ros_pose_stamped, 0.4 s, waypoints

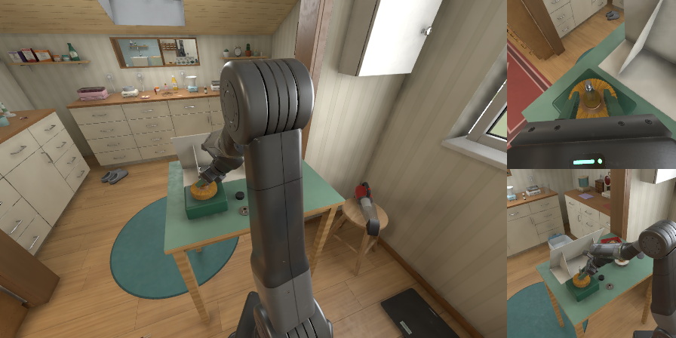R 412 418 138, 8 69 -72, 99 -11 0, 45. Base. Camera -86 30 613, 78 26 -57, 32 -95 0
pose: {position: {x: 0.4123, y: 0.4180, z: 0.1376}, orientation: {x: -0.691, y: -0.618, z: -0.280, w: 0.250}}
gripper: {position: 0.0453}
base: {forward: 0.0000, left: 0.0000, turn_left: 0.000}

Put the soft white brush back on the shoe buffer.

pose: {position: {x: 0.4126, y: 0.4127, z: 0.1460}, orientation: {x: -0.691, y: -0.618, z: -0.279, w: 0.250}}
gripper: {position: 0.0525}
base: {forward: 0.0001, left: -0.0002, turn_left: 0.000}
